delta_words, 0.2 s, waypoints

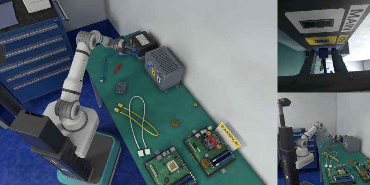R -11 1069 1061, 92 2 -39, 3 -100 1, 32. Base. Camera 1142, 2 84 55, 100 -2 0

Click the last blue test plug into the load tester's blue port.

R left 5 up 1 away 2 tipaway 0 open 1 B500500500
